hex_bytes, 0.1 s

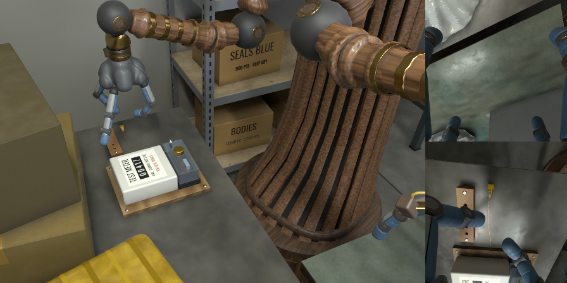R -229 712 975, 1 100 -1, 96 -1 -27, 41, tips 0 -35 166, 146 0 158, 0 26 163, -143 0 160. L 345 528 345, 0 100 0, -71 0 71, 195, tips 0 110 179, 110 0 179, 0 -110 179, -110 0 179. Camera 793, 1 64 77, 100 -1 0

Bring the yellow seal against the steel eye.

85F77089F7F77FC7A8D8B800811808800800800800800800800800800800800800800800800000800800800800800800800800800800800800
